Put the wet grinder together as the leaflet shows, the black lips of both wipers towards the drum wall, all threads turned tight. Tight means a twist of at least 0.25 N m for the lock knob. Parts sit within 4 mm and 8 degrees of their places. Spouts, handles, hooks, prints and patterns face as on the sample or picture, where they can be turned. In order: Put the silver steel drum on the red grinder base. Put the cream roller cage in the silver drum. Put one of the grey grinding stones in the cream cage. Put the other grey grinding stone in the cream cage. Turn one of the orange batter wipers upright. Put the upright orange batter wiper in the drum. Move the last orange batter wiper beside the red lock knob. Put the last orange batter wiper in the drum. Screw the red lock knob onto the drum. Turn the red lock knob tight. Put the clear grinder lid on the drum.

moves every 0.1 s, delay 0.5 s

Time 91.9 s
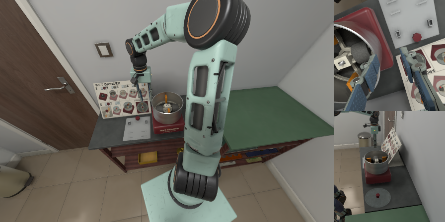C547 R462611382499600500400499497049e520511321

R486547506500503501500
R491547504501503501500
R495544502501502500500
R498540501501501500500
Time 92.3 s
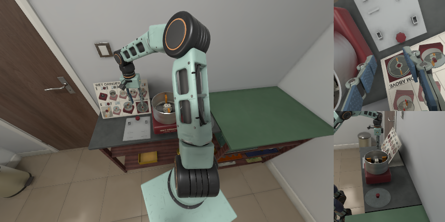C547 R446624387500600500400500503054e509522334

R500529501
R501517500
R500507499
hold
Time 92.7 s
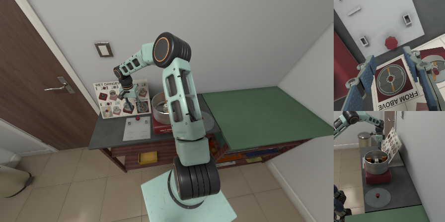C547 R439645389500600499400500509054e501533343

R500500500
hold
R500501500
R500505499500501500500
